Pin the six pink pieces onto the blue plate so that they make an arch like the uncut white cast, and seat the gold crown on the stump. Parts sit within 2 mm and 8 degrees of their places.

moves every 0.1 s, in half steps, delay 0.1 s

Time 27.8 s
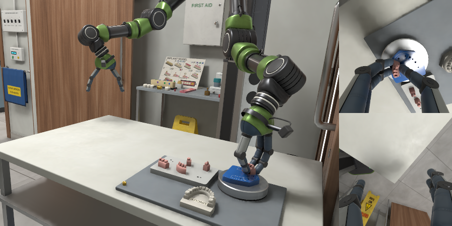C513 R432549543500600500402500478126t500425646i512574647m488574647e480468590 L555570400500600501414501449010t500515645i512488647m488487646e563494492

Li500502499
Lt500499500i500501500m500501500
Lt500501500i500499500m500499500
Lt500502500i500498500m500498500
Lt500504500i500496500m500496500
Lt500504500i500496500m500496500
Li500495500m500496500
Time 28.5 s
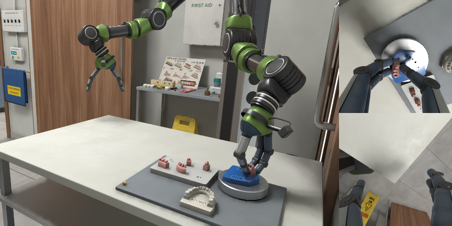C513 R432549543500600500402500478126t500425646i512574647m488574647e480468590 L555571400500600501414501449017t500518645i512484647m488484647e563494492

Li500497500
L502496502
L502476502500498500500
L495456505500496500500
L463442521500482500500
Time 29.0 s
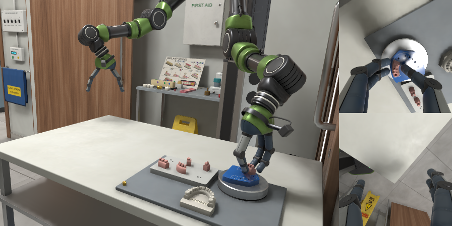C513 R432549543500600500402500478126t500425646i512574647m488574647e480468590 L555568400500600501414501449021t500520645i512481647m488481647e563494492

L425444543500468500500
L386460563500456500500
L362480574498450500500
L354502578498450498500
L362522574496452501500
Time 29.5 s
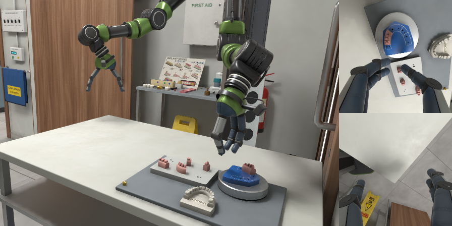C513 R431549543500600500402500478126t500425646i512574647m488574647e480468590 L537561408500600501429501430022t500520645i512481647m488481647e558498504

L393536558496460501500
L430542538496470503500
L463532521498482502500
hold
hold
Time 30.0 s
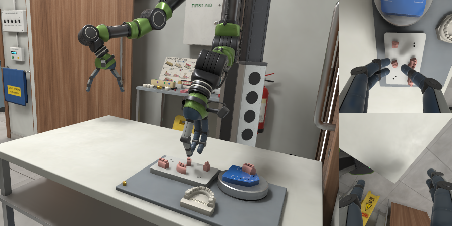C513 R432549543500600500402500478126t500425646i512574647m488574647e480468590 L519568417500600500447500415022t500520645i512481647m488481647e556499514

hold
hold
hold
L503516504t500501500i500499500m500499500
L503532504
L503542504
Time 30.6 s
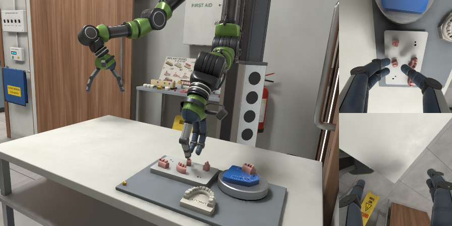C513 R432549543500600500402500478126t500425646i512574647m488574647e480468590 L519570418500600500447500415023t500520646i512481647m488481647e556499514

L502538502
L502526502
hold
hold
hold
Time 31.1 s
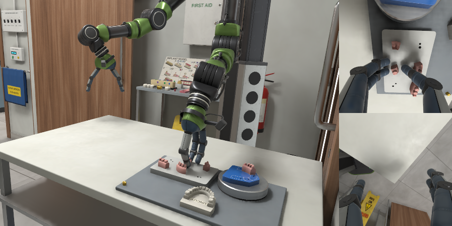C513 R432549543500600500402500478126t500425646i512574647m488574647e480468590 L519576418500600500447500415023t500521646i512480647m488480647e555499513

hold
Lt500495500i500506500m500505500
hold
Lt500495500m500505500
Lt500495500i500506500m500505500
Lt500495500i500506500m500505500
Lt500495500i500506500m500505500
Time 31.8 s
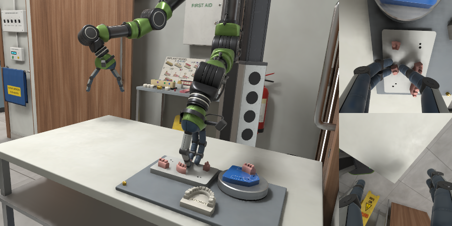C513 R432549543500600500402500478126t500425646i512574647m488574647e480468590 L519576418500600500447500415010t500514646i512488647m488486647e555499513

Lt500500499i500506500m500501500
Lt500498499i500501499m500502499
Lt500496498i500502498m500505498
Lt500495499i500501499
hold
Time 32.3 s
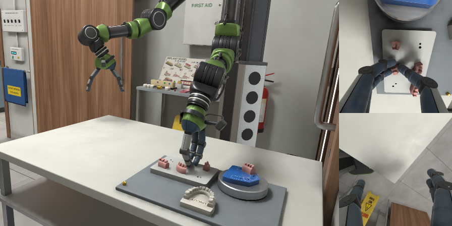C513 R432549543500600500402500478126t500425646i512574647m488574647e480468590 L519576418500600500447500415005t500513645i512493646m488487647e555499513

hold
L500484502t500497499
L500468502500504500500
L502446502500516500500
L504432501500532500500
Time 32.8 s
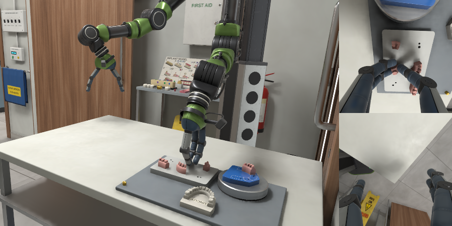C513 R432549543500600500402500478126t500425646i512574647m488574647e480468590 L519574417500600500446500416005t500512646i512494646m488487647e555499513

L512436500500558500500
L518446497500580500500
L525460493500598500500
L529468490498606500500
L530476488498608500500
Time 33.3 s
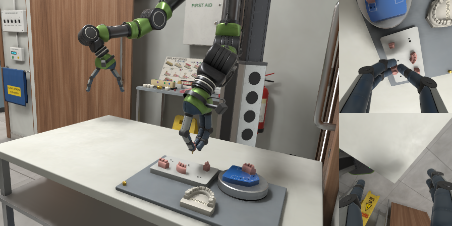C513 R432549543500600500402500478126t500425646i512574647m488574647e480468590 L522563417501600500415501448005t500512646i512494646m488487647e556499509

L533478489496610501500
L535482489492610500500
L537484491487608498500
L537486493483606497500
L538488495478606494500
